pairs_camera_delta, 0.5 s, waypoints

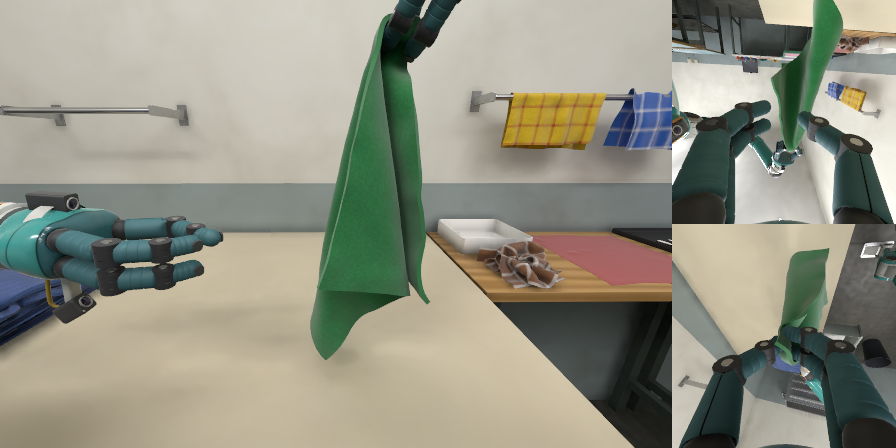R 61 -167 246, -38 79 48, 0 52 -85, 0, tips 0 -6 143, 12 6 144, -12 6 145. L -133 21 255, 100 7 6, -4 -30 95, 29, tips 0 24 146, 12 -22 147, -12 -22 147. Base. Head 0 17. Camera 1089, 0 -96 -30

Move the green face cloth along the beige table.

R: position x=+0 y=+0 z=+0 thumb thumb_x=+0 thumb_y=+22 thumb_z=-14 index index_x=+0 index_y=-16 index_z=-9 middle middle_x=+0 middle_y=-19 middle_z=-10 | L: position x=+39 y=+22 z=-13 rotation rx=-0.1 ry=-7.3 rz=-7.2 grip=-1 thumb thumb_x=+0 thumb_y=-1 thumb_z=+0 index index_x=+0 index_y=-1 index_z=+0 middle middle_x=+0 middle_y=+0 middle_z=+0 | base forward=+0 left=+0 turn_left=+0.0
